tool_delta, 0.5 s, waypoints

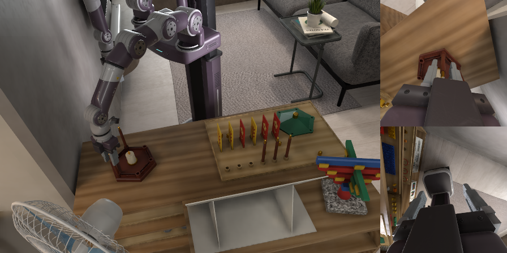R -466 826 1260, -1 100 0, -64 -1 77, 94. L -398 867 733, -4 100 -7, -86 0 50, 32. Base. Camera 996, -7 70 71, 100 10 0

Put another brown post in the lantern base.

R500500500 L502495449 B500500500
